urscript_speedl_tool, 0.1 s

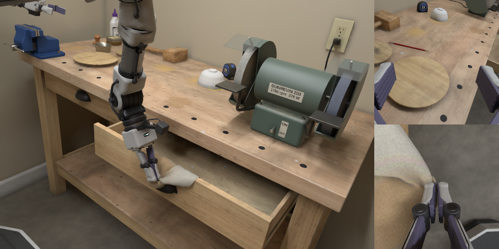R -40 494 642, 38 86 -33, -60 -4 -80, 2. L -526 228 1368, 97 19 -17, -15 -11 -98, 96. Camera 1313, 5 46 89, 99 -10 0

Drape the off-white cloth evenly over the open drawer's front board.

speedl(in_tool([0.000, 0.000, 0.000, 0.00, 0.00, 0.00]), a=5) # right
rq_move(255) # right
speedl(in_tool([0.000, 0.000, 0.000, 0.00, 0.00, 0.00]), a=5) # left
rq_move(0) # left
